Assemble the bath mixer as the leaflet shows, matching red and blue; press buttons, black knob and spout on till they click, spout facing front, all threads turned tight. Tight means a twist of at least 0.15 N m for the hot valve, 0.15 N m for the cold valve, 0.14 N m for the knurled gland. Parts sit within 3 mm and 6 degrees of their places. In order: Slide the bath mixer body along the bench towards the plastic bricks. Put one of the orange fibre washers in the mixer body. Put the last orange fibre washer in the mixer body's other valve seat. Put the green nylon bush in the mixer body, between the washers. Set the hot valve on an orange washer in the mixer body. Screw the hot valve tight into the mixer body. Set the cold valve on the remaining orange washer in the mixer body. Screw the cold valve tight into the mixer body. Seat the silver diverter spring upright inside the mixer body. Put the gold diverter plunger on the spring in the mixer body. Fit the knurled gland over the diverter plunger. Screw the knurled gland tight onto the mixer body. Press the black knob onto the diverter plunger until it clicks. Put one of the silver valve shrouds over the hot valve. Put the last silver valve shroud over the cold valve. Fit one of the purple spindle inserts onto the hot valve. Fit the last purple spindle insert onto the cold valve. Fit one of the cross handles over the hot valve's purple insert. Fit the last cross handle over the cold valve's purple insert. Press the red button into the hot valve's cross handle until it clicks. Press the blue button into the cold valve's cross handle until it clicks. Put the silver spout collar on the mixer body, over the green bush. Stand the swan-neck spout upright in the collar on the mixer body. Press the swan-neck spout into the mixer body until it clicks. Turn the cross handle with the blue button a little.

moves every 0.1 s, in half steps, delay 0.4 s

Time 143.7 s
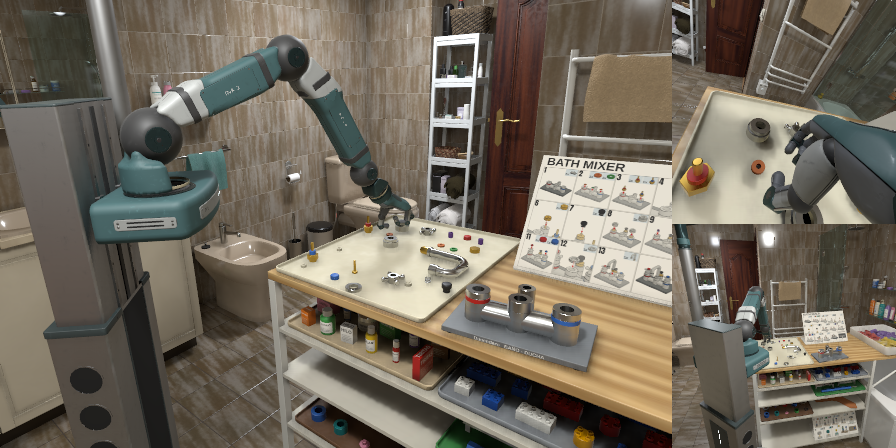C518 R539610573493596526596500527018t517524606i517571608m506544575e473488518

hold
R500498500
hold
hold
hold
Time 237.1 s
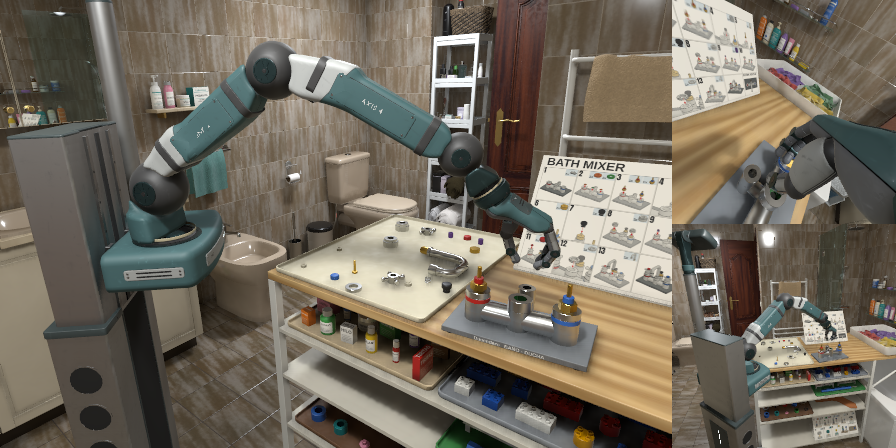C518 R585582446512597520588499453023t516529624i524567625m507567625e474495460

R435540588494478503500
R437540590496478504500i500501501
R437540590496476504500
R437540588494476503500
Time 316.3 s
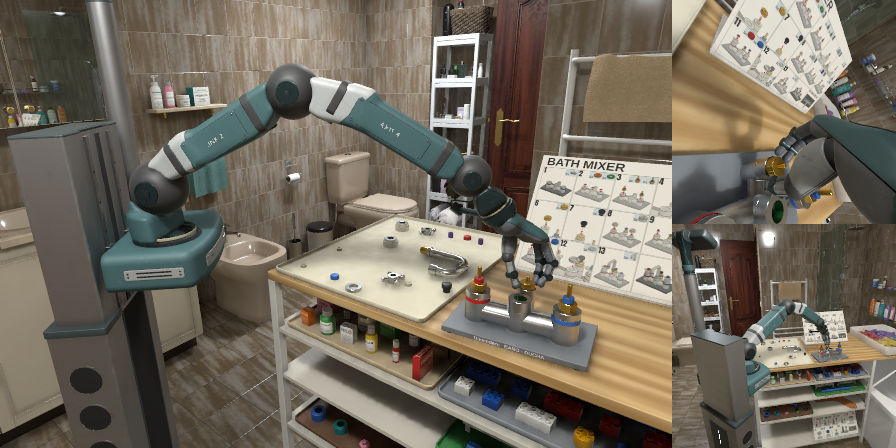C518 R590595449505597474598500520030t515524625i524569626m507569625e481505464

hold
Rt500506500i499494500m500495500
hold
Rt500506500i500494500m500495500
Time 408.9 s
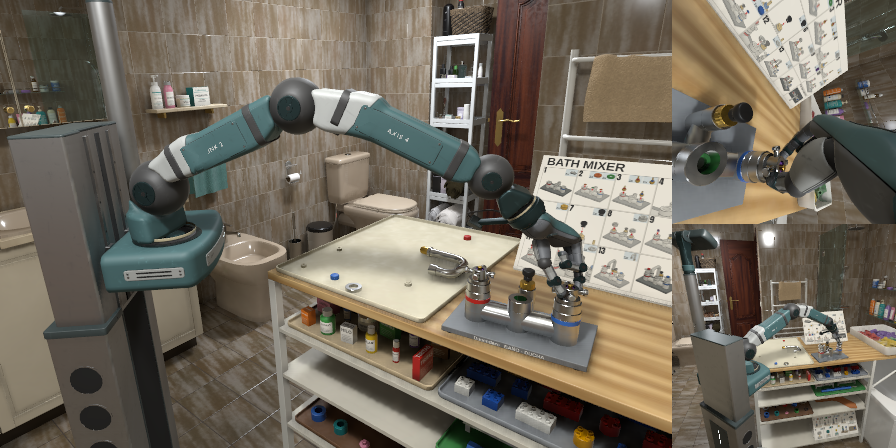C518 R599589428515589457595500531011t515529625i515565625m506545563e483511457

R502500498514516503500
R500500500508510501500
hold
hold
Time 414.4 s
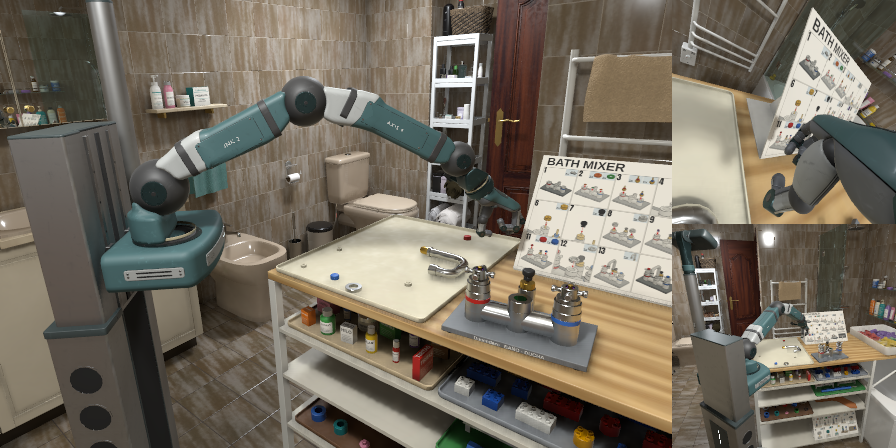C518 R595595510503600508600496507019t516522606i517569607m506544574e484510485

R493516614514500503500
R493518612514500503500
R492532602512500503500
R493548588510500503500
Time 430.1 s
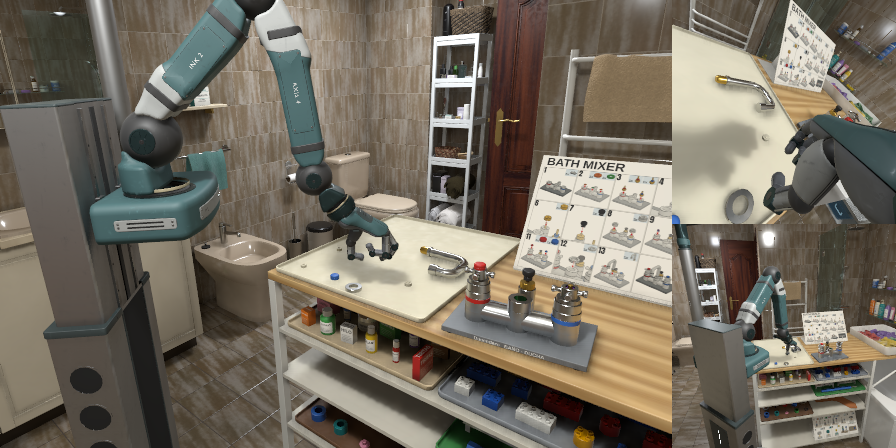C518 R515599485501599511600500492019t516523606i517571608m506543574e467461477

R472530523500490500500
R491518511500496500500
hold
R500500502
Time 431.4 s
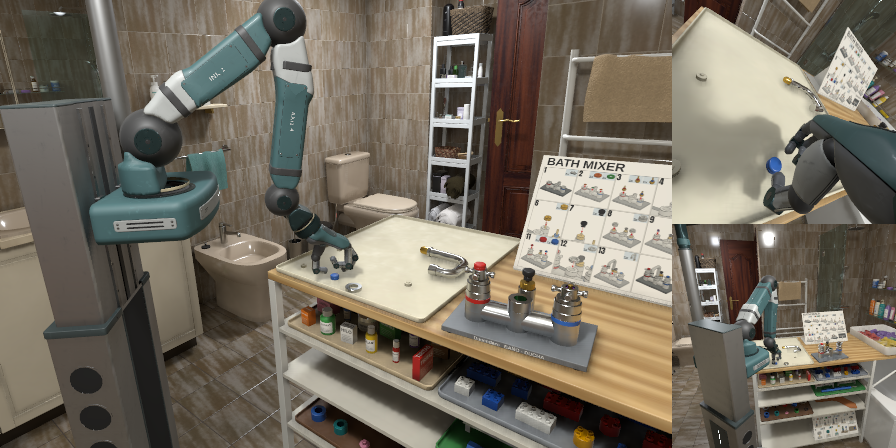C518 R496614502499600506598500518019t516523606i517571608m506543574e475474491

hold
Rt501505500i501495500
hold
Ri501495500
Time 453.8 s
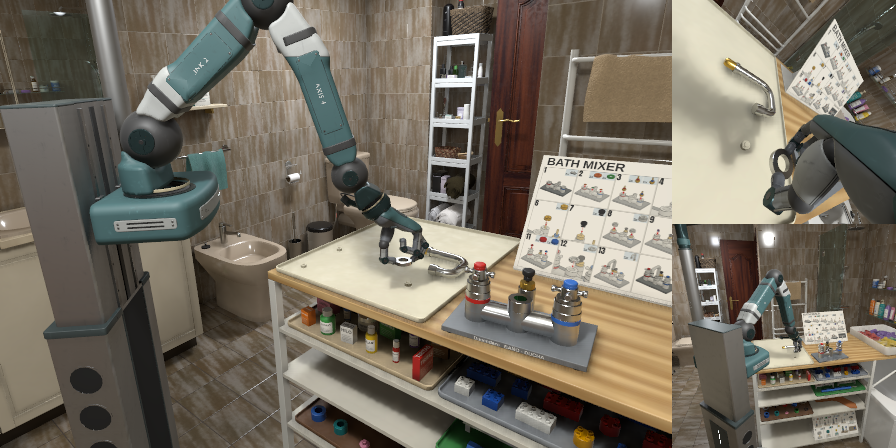C518 R537596477503599485598500521019t517523607i517569608m507544563e470465475

R581462430500512500500
R585474428498510500500
R586486426498510498500
R584502426500510498500
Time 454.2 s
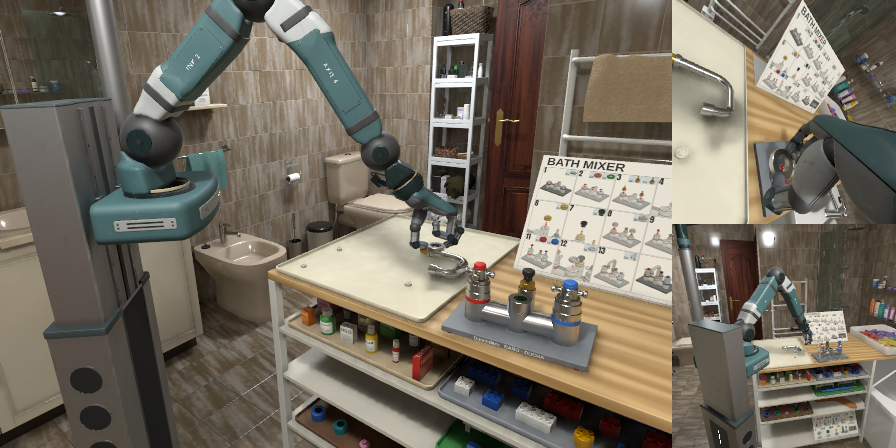C518 R551584465501599485599500512019t517523607i517569608m507544563e468462470

R583520428500510498500
R572544439500508498500
R555570453500506498500
R533574471
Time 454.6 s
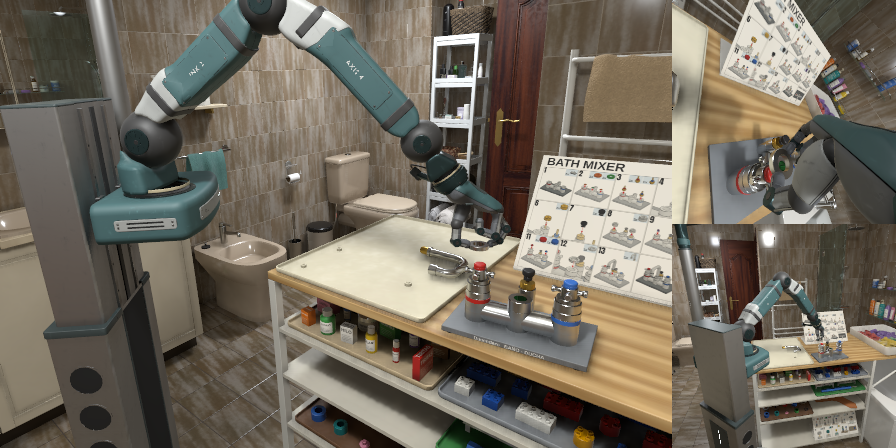C518 R569580450500599485600501504019t517523607i517569608m507544563e473468464

R513560487
R502538496
hold
hold
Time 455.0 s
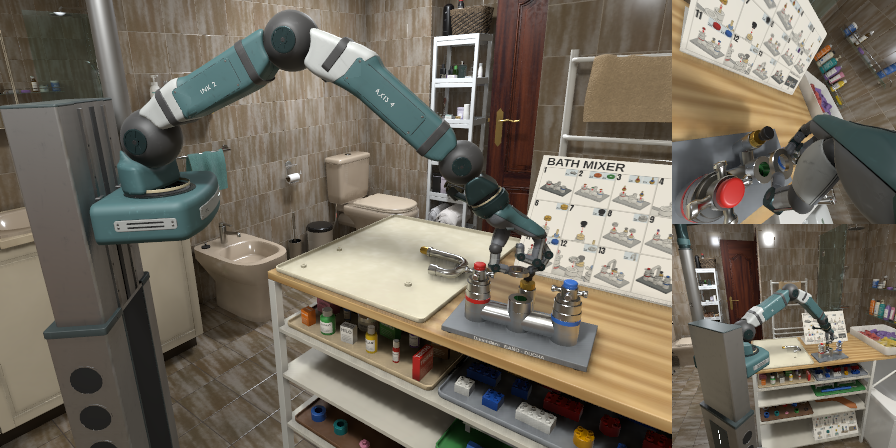C518 R582590438499599485600501498019t517523607i517569608m507544563e483484458

hold
R498500500500500500500
hold
R500500500
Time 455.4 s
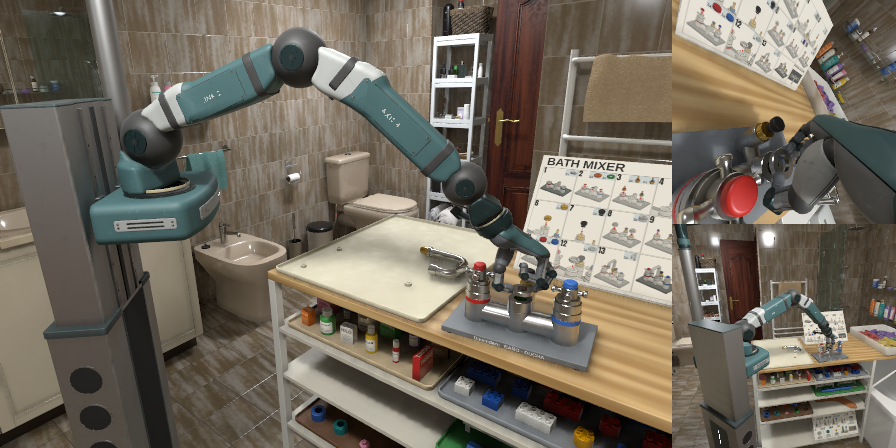C518 R583596437500599485600500498019t517523607i517569608m507544563e486491457

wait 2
R500506500
R500514500
R500516500
R500512500
R500506500
hold
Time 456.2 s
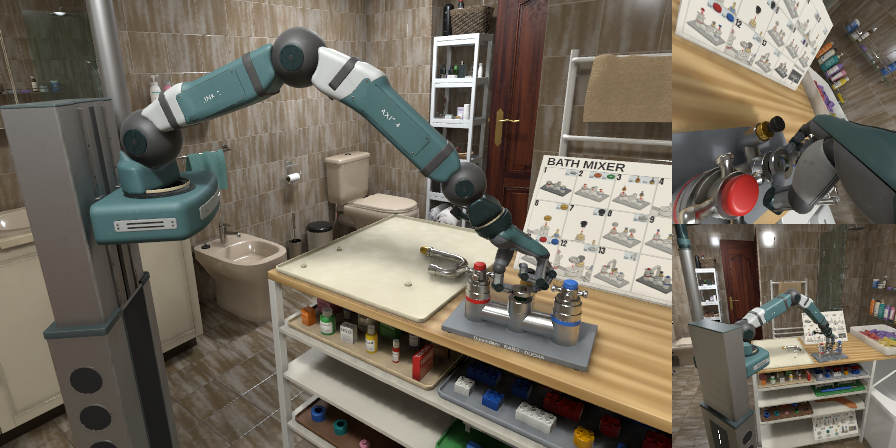C518 R583597437500599485600500498019t517523607i517570608m507544563e486491457

hold
Rt500501500i501497499
Rt500501500i500499500
Rt500498500i500502500
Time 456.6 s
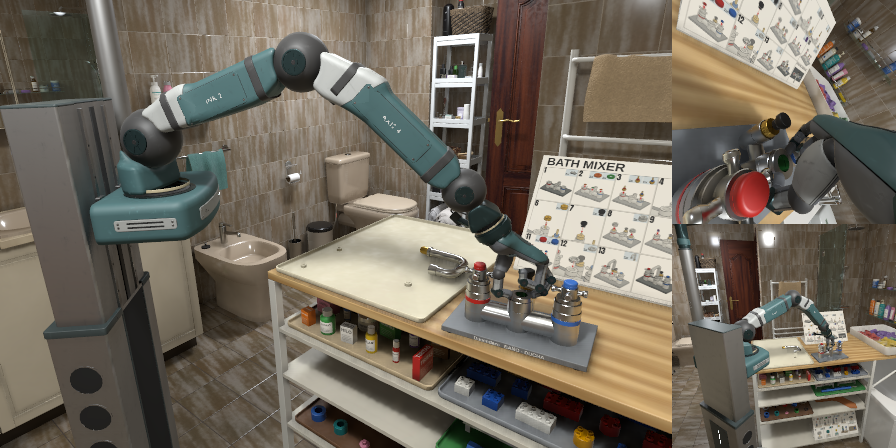C518 R583599437500599485600500498019t517523607i517569608m507544563e487493457

Rt499495500i499504500
Rt498492501i499509499m500499503
Rt499494500m500500506
Rt500498500i500504499m500500506
Rm500500506
Rm500500505
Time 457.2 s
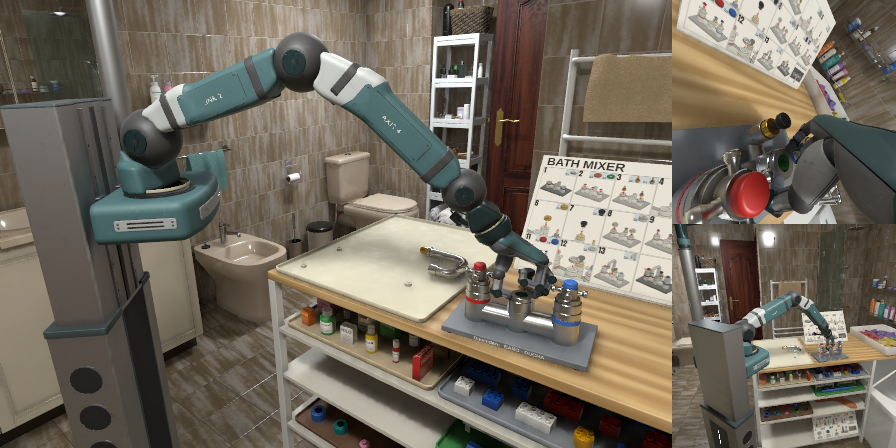C518 R583600437500599485600500498024t516520607i516573608m507544563e487493457

hold
Rm500500502
hold
R500486500m500500501
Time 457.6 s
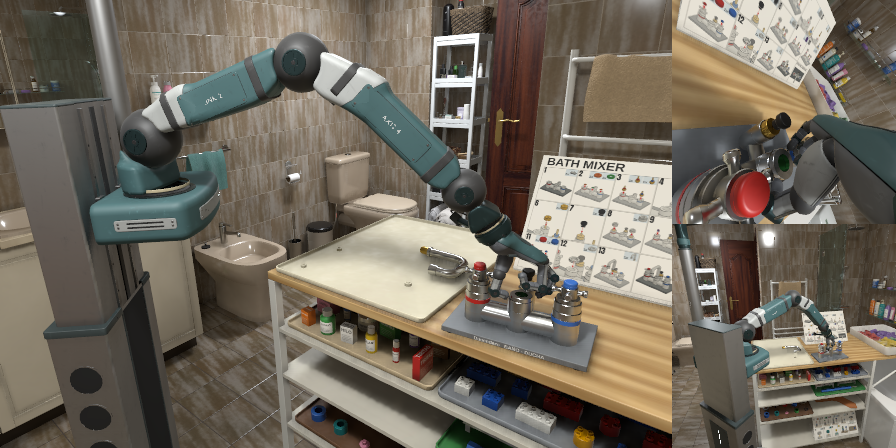C518 R583600437500599485600500498030t516516607i516578607m507544571e487493457

R500458500
R500434500
R500418500
R500434500
R500466500
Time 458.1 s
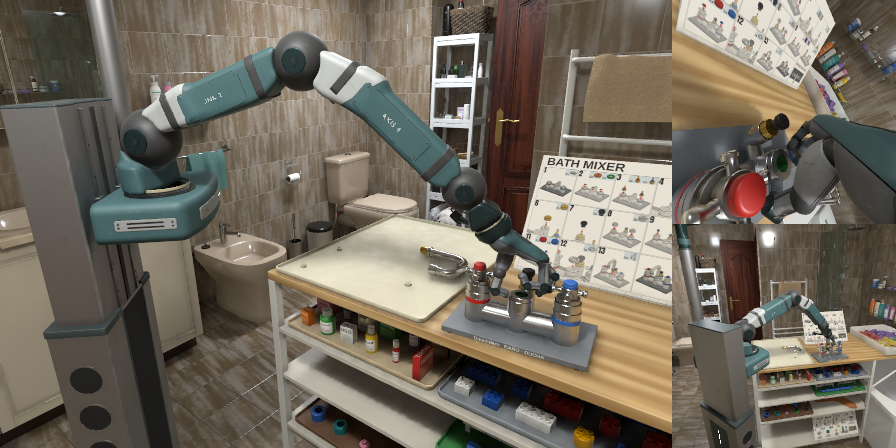C518 R583598437500599485600500498030t516516607i516578607m507544574e486492457

R500492500
hold
hold
Rt500500501i500501502m500500501
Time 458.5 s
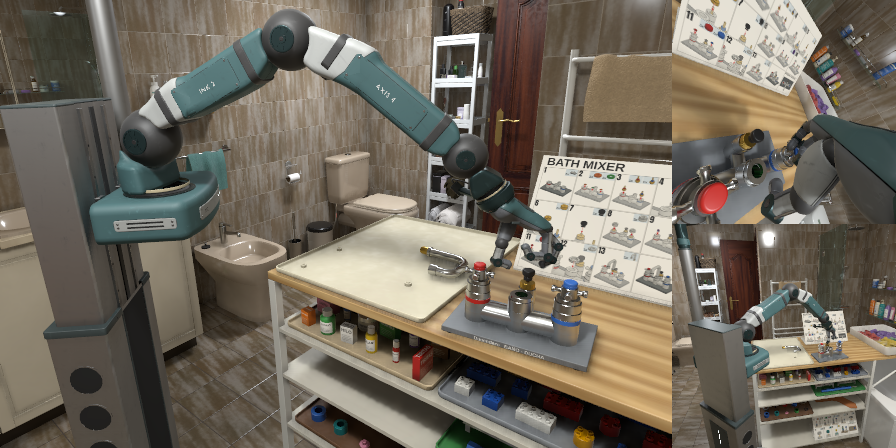C518 R583584437500599485600500498030t516516607i516578607m506544574e482484458

Rt501496508i500506511m499501512
Rt502487515i502517517m498509532
Rt498478515i504523514m499537547
Rt498478508i507518505m501559537
Rt499486501i506508500m502546518
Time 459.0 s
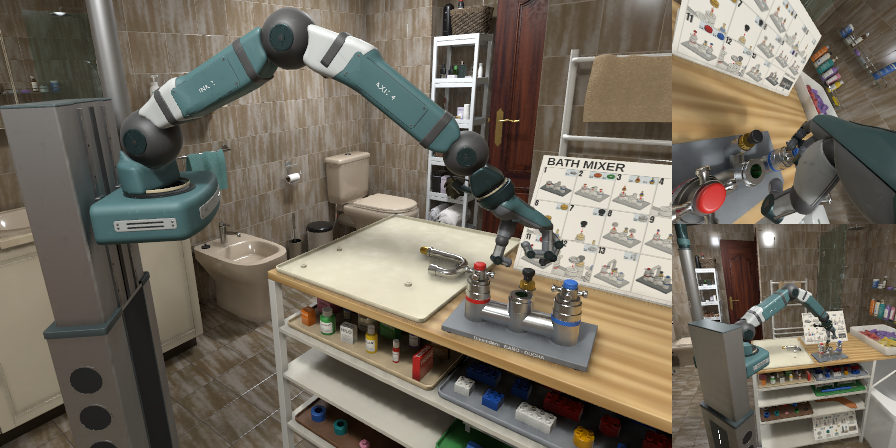C518 R583583437500599485600500498030t516516608i516579609m506544575e482483458

Rt500493499i504502499m502529502
Rt500496499m500512499
Rm500507500
hold
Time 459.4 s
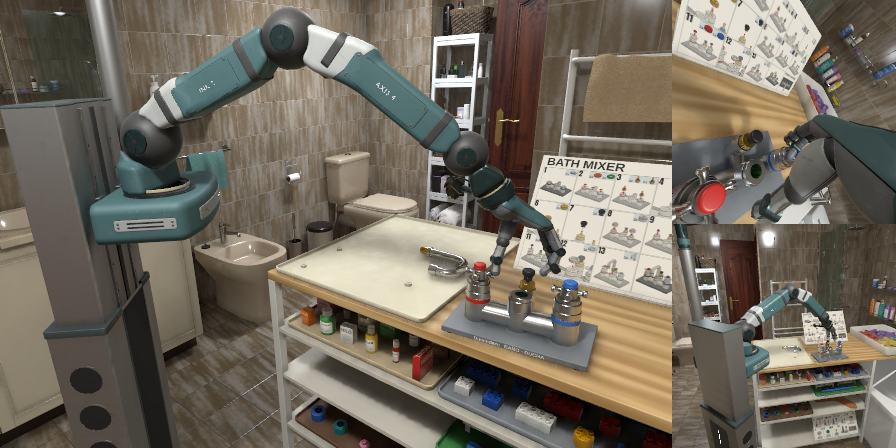C518 R583583437500599485600500498087t515493624i521603625m505587625e482483458

R500498502t500508501i500498500m500494500
R499482512500498500500t500517502i500491500m500488500
R497464528500496502500t500516501m500488500
R494466562502492502500t500513500m500488500
R491484594502486504500t500511500i501493499m500488500
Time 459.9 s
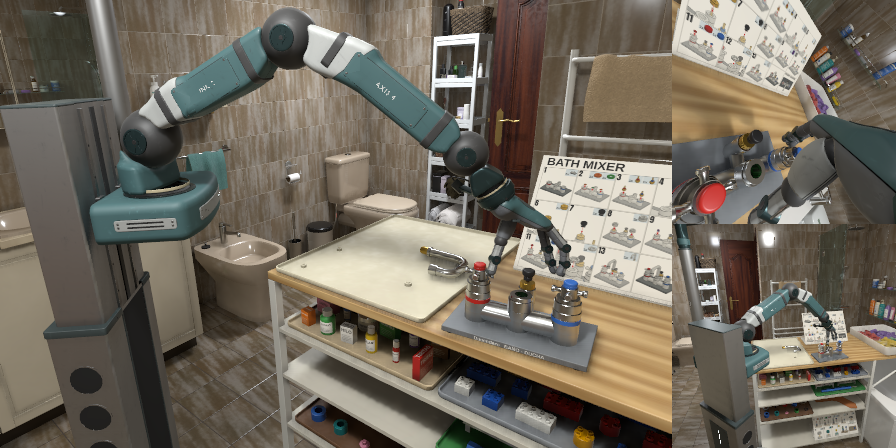C518 R583583437500599485600500498096t515488623i523602626m506606625e482483458

R491498612502484504500t500513500i500490500m500488500
R491504616501484506500t500513500i500490500m500488500
R491508614501484506500t500511500i500489500m500488500
R491514614501484506500t500503500i500489500m500490500
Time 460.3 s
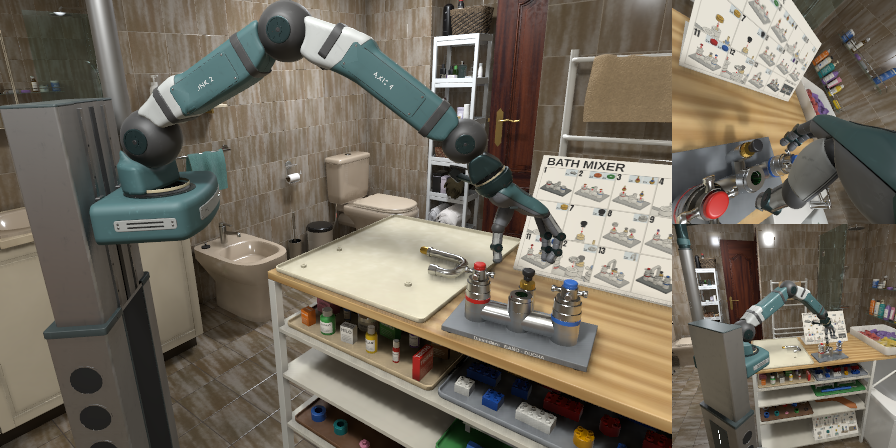C518 R583578443499599485600501501072t516505624i523592626m506593625e480479461

R491524614502484504500t500502500i500490500m500495500
R491532614502484504500t500502500m500497500
R491538610502484504500t500503499i500499499m500498499
R491544608501484506500t500502500i500499500m500499500
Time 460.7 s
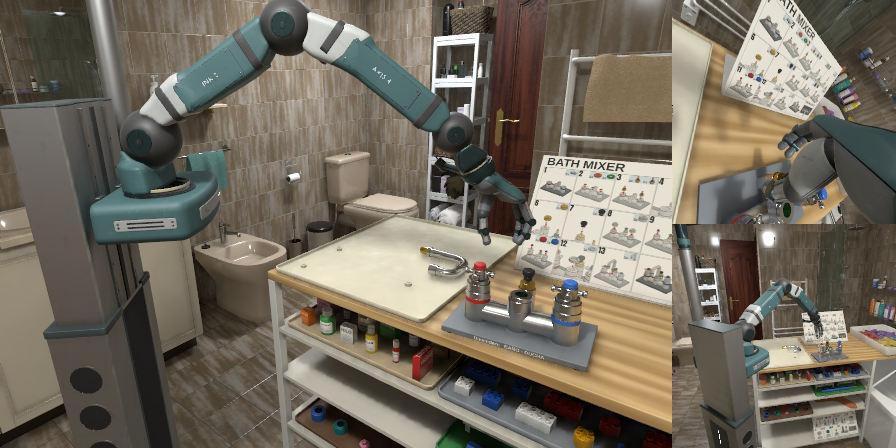C518 R581579466498599486599504513045t515519624i524581626m506577625e480477470

R492550606500484504500
R490554603500484504500
R490554600500486504500
R491554594502488504500
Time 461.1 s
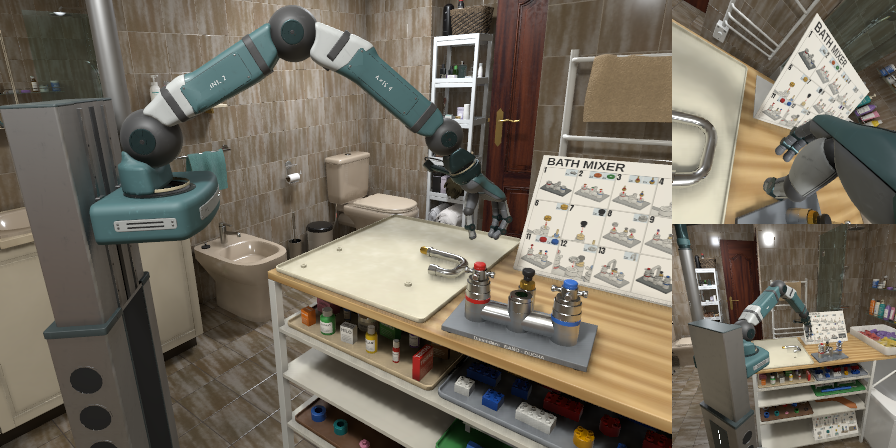C518 R579585489496599487597507525034t515522624i524571626m506571625e482480479

R493548568500490502500
R496538538
R498522516
hold
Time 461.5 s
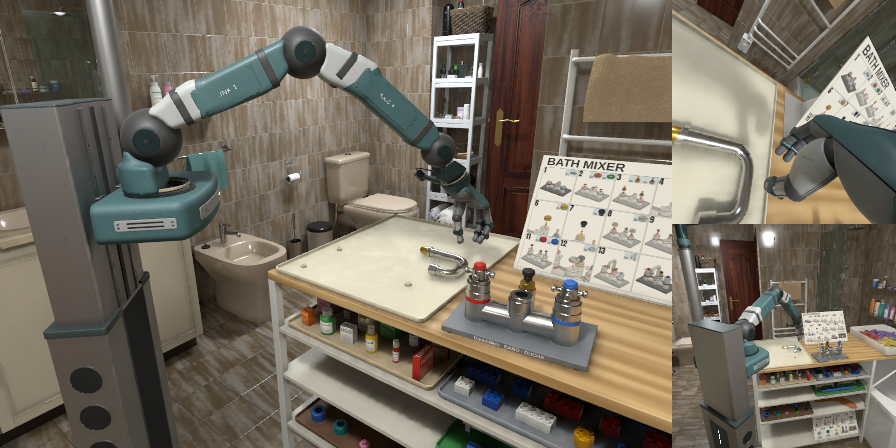C518 R578596510494599486593511536033t515523624i524571626m506571625e485489489

hold
R498500500500500500500
hold
hold
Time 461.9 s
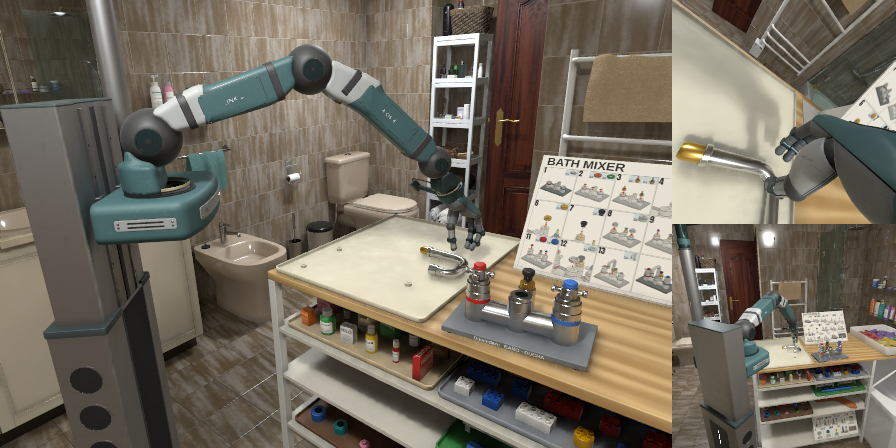C518 R577604519493599486591512540033t515523624i524571626m506571625e487495494

hold
R500520496
R499538494500502500500
R497546492
R497536494
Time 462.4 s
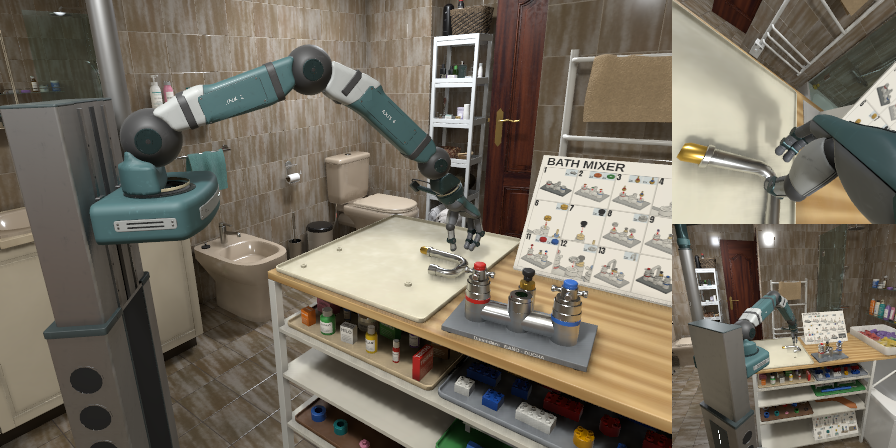C518 R577604519493599486591512540033t515523624i524571626m506571625e487495494

R498520496
hold
hold
Rt500505500i500494500m500495500
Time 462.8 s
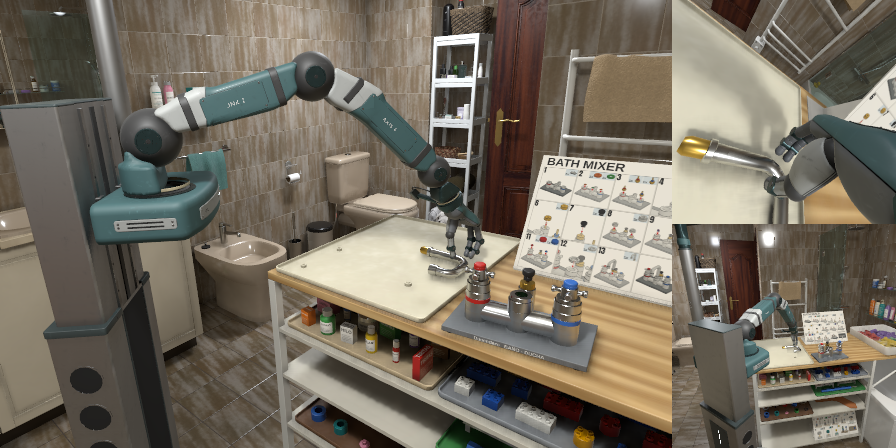C518 R576610518493599486591512539033t515523624i524571626m506571625e488499494

hold
Rt500505500i500494500m500495500
Rt500505500i500494500m500495500
Rt499504500i500494500m500495500
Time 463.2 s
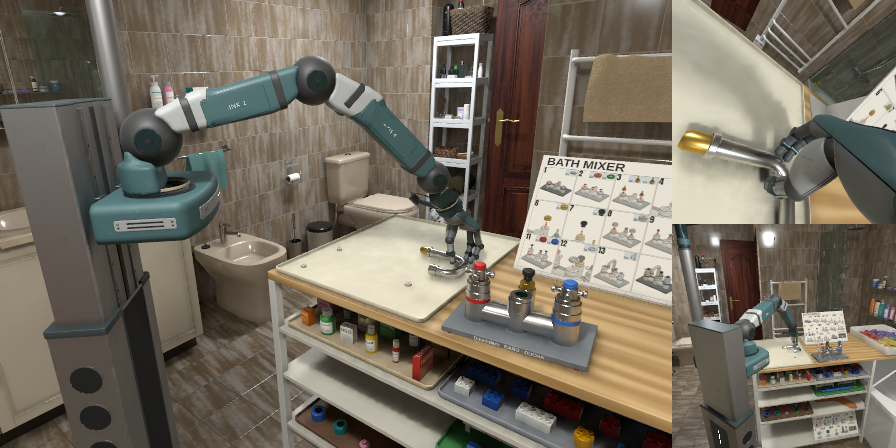C518 R576612518493599486591512539032t515523625i524570626m506571625e489501494

Rt499504500i500499500m500495500
Rt499500500i500500499m500495500
Rt500508498i499493498m500496498
Rt502524491i498485495m500489494
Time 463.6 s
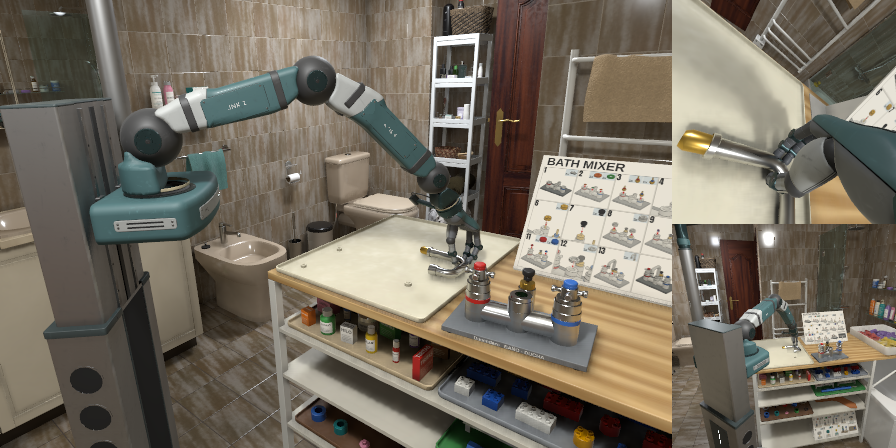C518 R576612518493599486591512539019t516529625i524563626m506564625e489501494

Rt505538482i497478492m499483491
Rt505542478i496477490m499481490
Ri495477490
hold
hold
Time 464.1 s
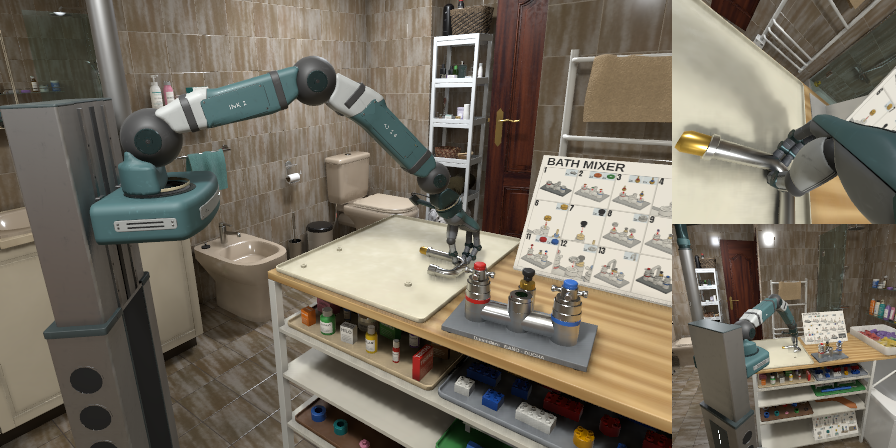C518 R576612518493599486591512539015t515531624i524561626m507561625e489501494

R500492500t506541478
R500480500
R500458500
R500436496500500498500
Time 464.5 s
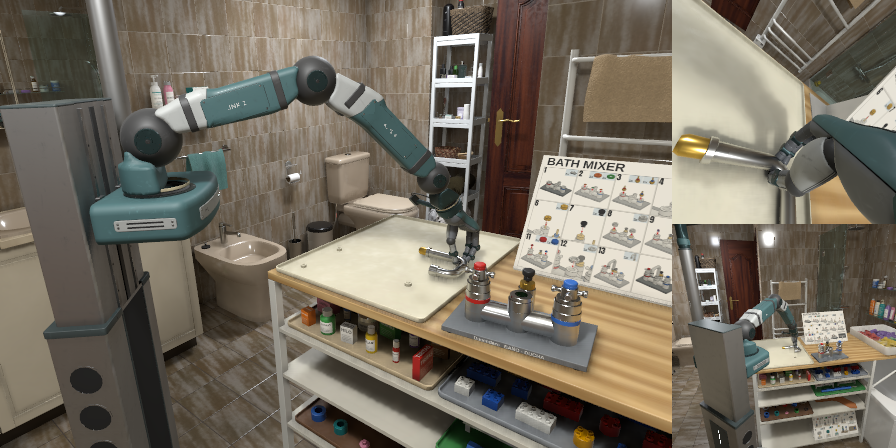C518 R576612518493599486591512539014t514531624i519560625m509561625e489501494

R501418474497496486500
R499416450494492475500
R496426435493490467500
R497438429489490465500
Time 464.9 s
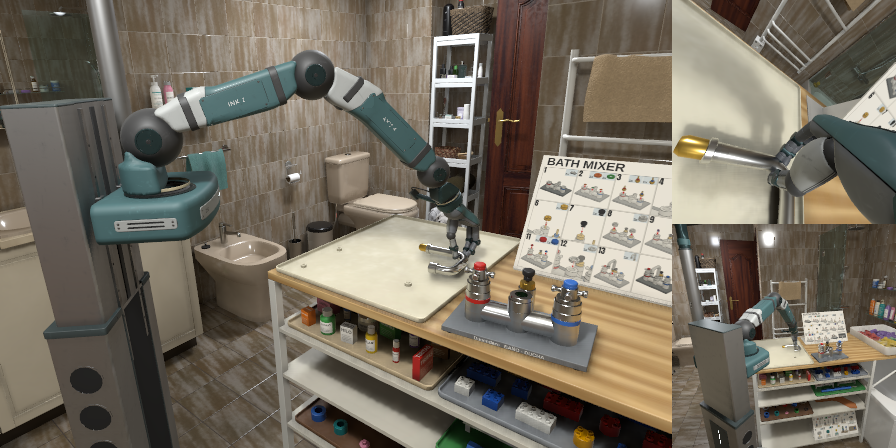C518 R576607518493599486591512539014t514531624i519560625m509560624e488498494

R499448430487490465500
R499454430485492466500
R499458430483494466500
R499458430483494466500
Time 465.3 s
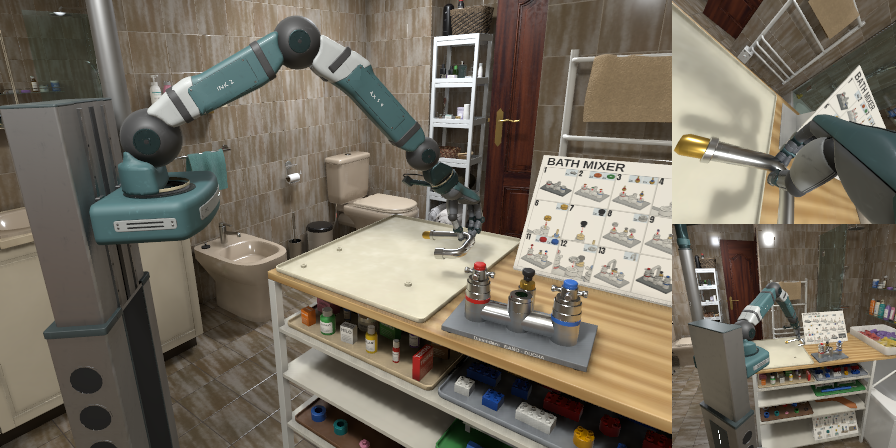C518 R576591508513598483590496544014t515531625i519560625m509560624e482483489

R499460430481496466500
R501460432479498466500
R501462432479498466500
R501462434479500468500
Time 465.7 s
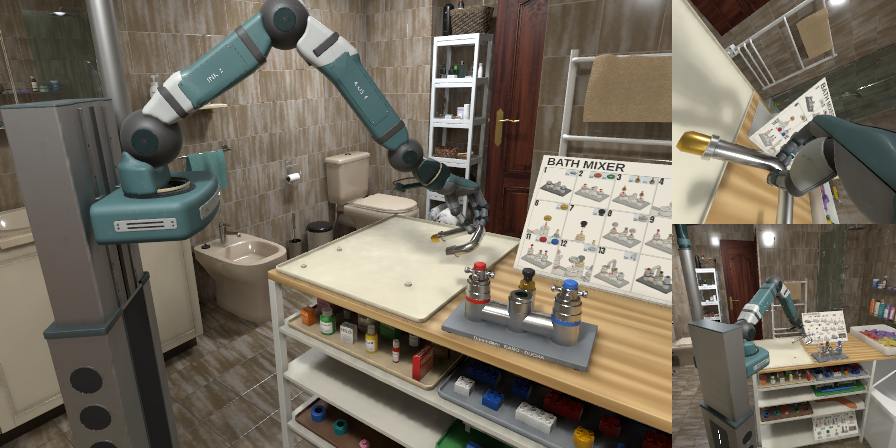C518 R577581494538589474583479551014t515530625i519560625m508559624e477474483

R501464432477502470500
R501464434475502469500
R503464434475504469500t503543477
R502464436475506469500
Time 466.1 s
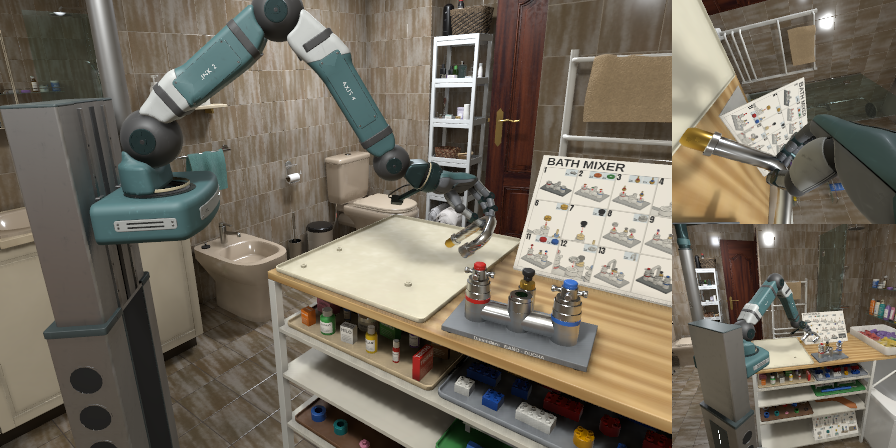C518 R578572480559572464576466556014t516530625i518560625m508559624e475470478

R502466436475508469500
R502466436475508469500
R504470438473510471500
R506474438473510471500
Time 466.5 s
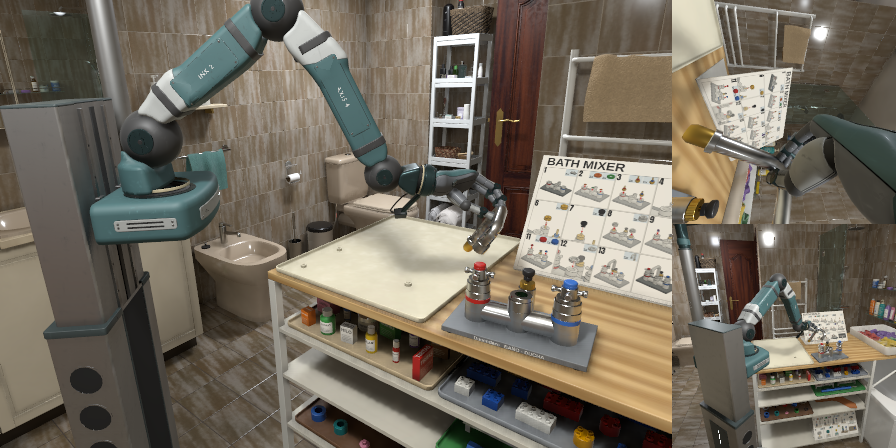C518 R579564466572550452569460561014t516530625i518560625m508559624e475470473

R506482438473512473500
R506494438474512473500
R506520444476512476500t502543477i501478490m497483491
R505546452478512480500
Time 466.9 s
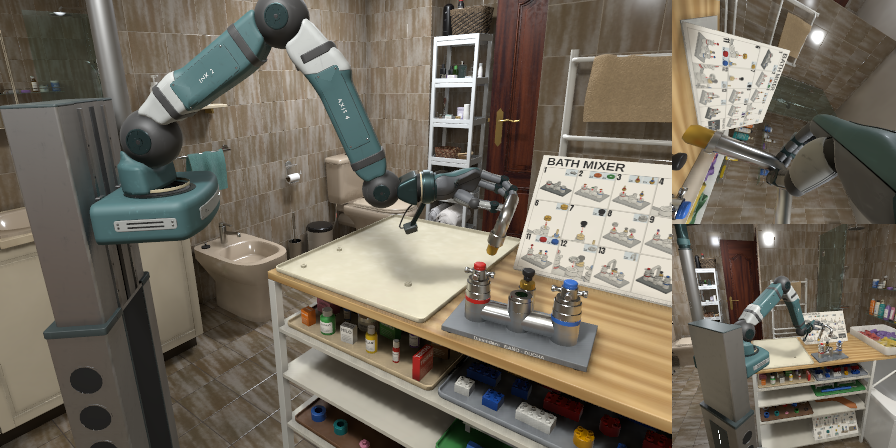C518 R580556453577524440564458565014t516530625i518560625m508559624e478474468

R503554470485508486500
R499546488t501542477i497482493m498483492
R498524500i497484494
hold
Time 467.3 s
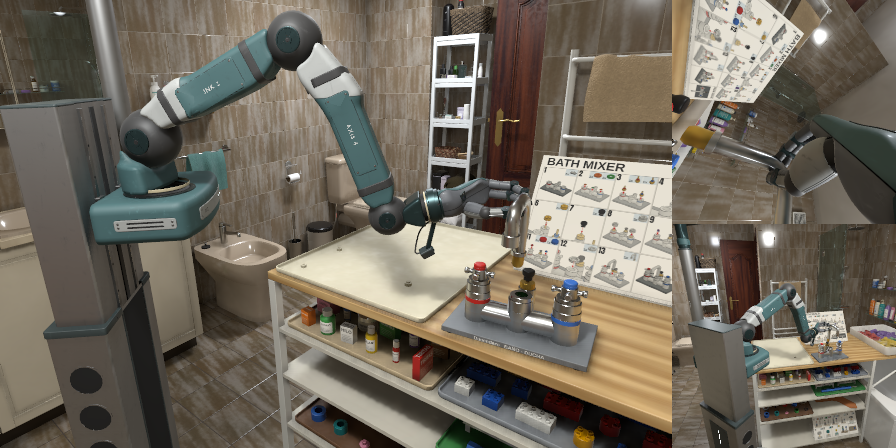C518 R581557441573500432562458567014t517531625i522560625m507559624e483484463

hold
R500500500m497480489
hold
Ri495484494m496478488
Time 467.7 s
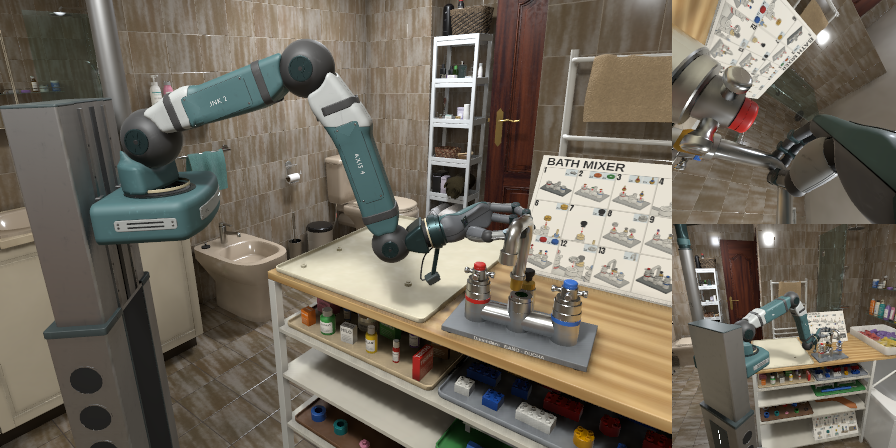C518 R581564438571493430562458567014t516532624i526561626m507560625e488495461

Rt504540478i494485494m494476486
hold
Rt506540479i495482493m499480490
Ri496479492m501483492
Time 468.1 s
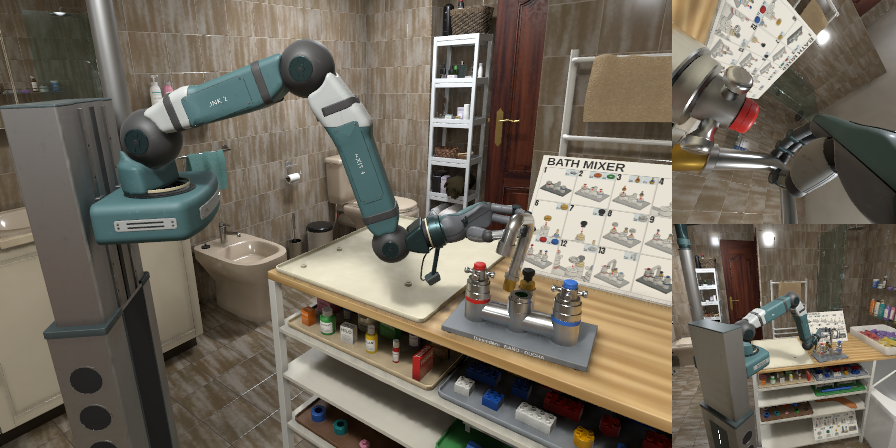C518 R581564438571493430562458567013t514532624i528560626m511562625e488495461

Ri496478491m503485493
R498500500502500500500m504490496
R498500500506498501500i495479492m501485493
R496500502508498501500t501539479m500483491
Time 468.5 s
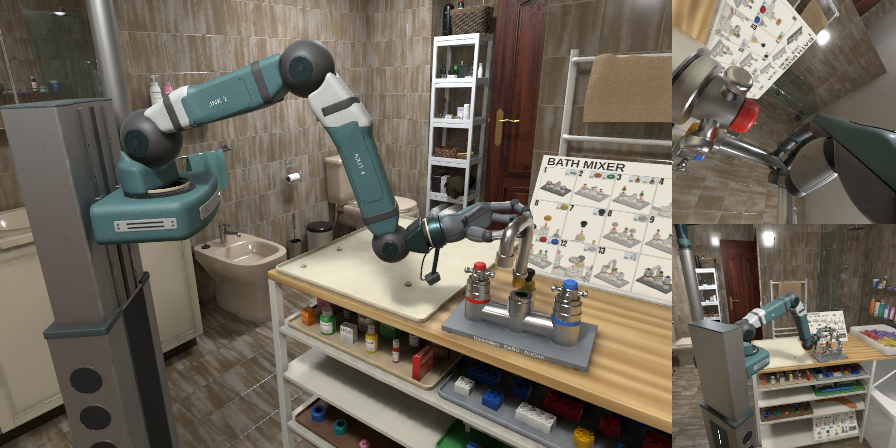C518 R581564438571493430562458567013t516533624i525563626m501559624e488495461

R496500502508498501500
R498500500508498501500
R498500500508498501500
R498500500508498499500i493480492m499482490
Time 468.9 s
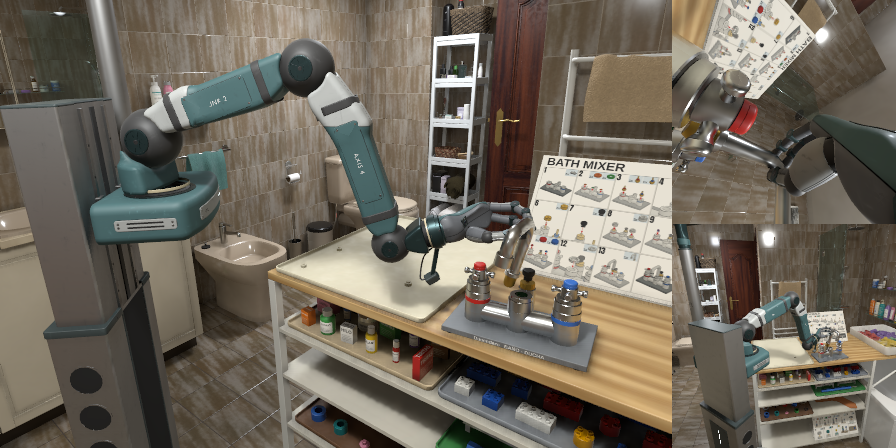C518 R581565438572496430561457566013t517533624i528562626m505560625e488495461

R498500502508498499500
R498504502508498501500
R498508500506498501500
R498514500
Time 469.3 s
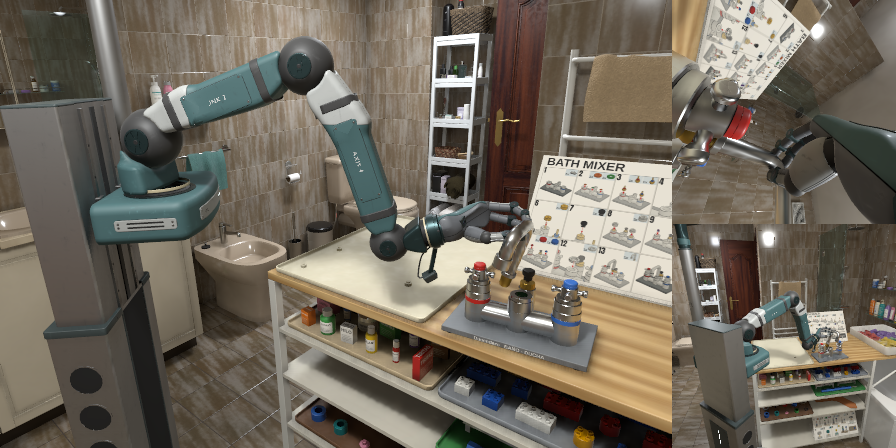C518 R580565438573500431560453564013t517533624i528562626m506561625e488494460

R498516500502500500500
Ri493479491
R500504500
R500500502
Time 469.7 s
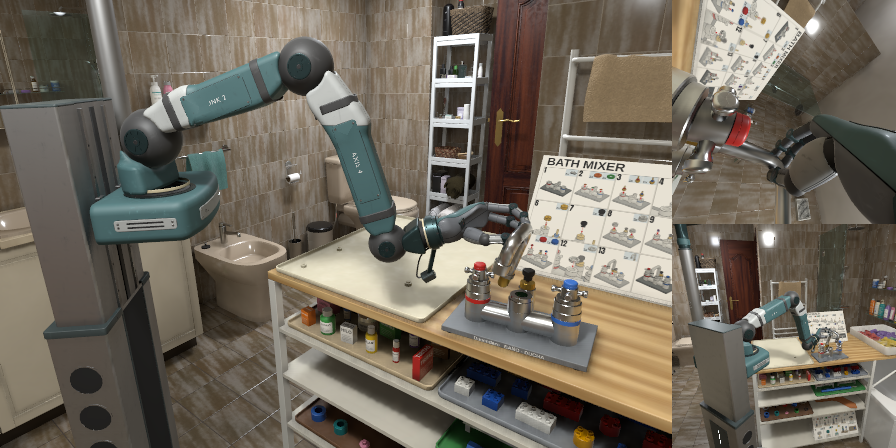C518 R580567438574503433559449562013t517533624i528562626m507560625e488494460

hold
hold
R500498500
R500502500
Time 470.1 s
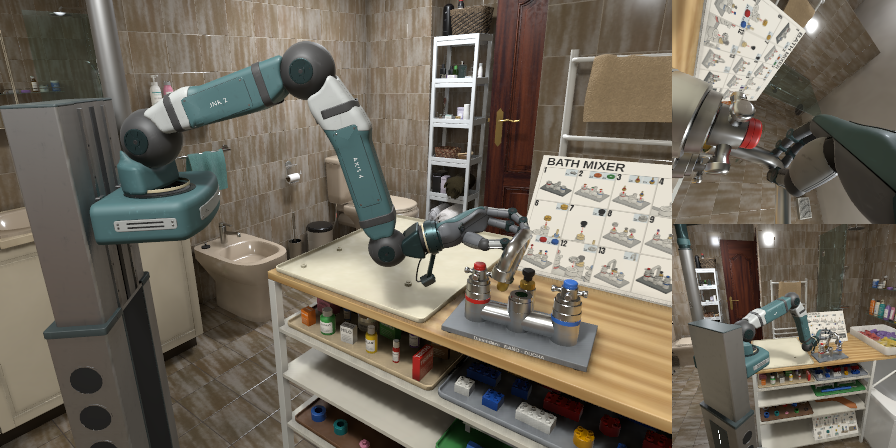C518 R580569438574504433559449562013t517533624i528562626m507560625e489496460

R500510500
R500518500
R500520500
R498516502i493478491m498482491
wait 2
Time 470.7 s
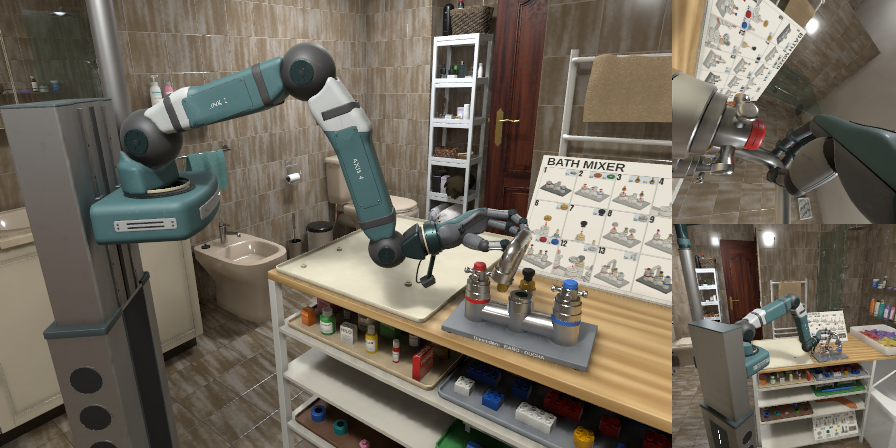C518 R580570438574504433559449562013t517533624i528562626m507560625e489497460

R500498500i493477490m503485493
hold
hold
Ri495475489m501484492
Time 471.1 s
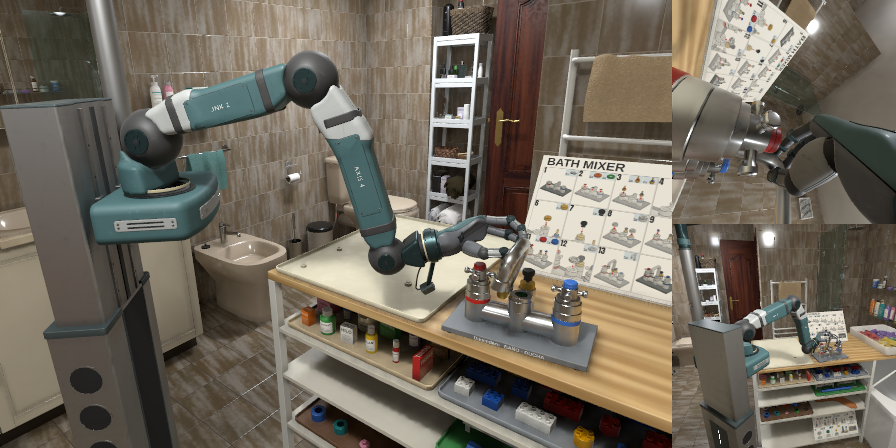C518 R580573438574504433559449562013t517533624i527562626m502560625e490500460

hold
hold
Rt499521492i499487495m500492496
R498498498t499500500i501500500m499500500
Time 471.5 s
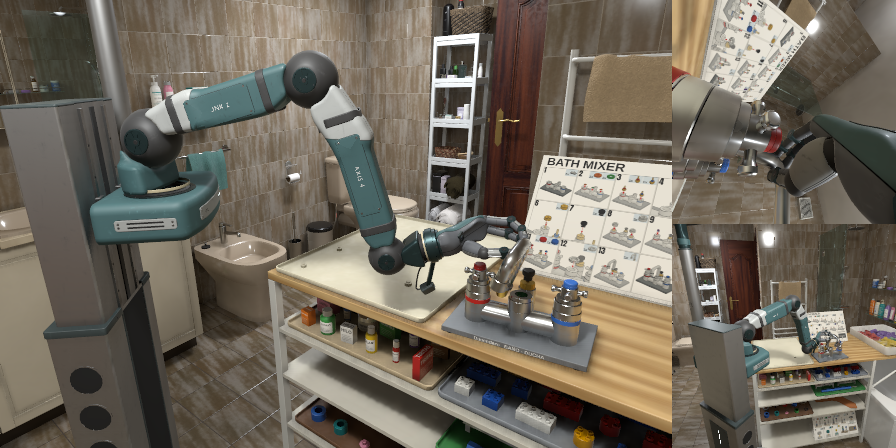C518 R580573438574504433559449562013t517533624i525562626m505560625e490500460

R496498496t500498500i501502500m500502500
R496498496t499496500i500504500m500505501
R496498498t498491499i500509499m500511500
R494500499500500500500t498486500i500513499m501514500
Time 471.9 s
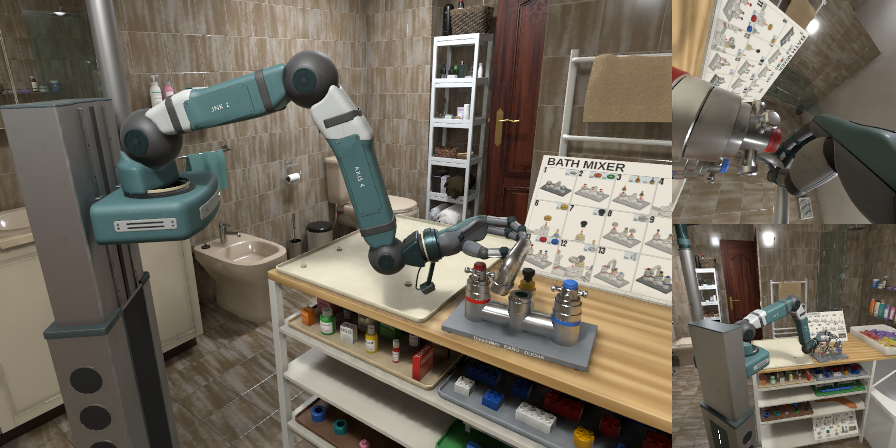C518 R580573438574504433559449562013t517533624i523563626m505560625e490500460

R483500508t498489500i500509499m501511500
R472500519500498502500t499495500
R465498529497498506500
R463496529493498509500i500499500
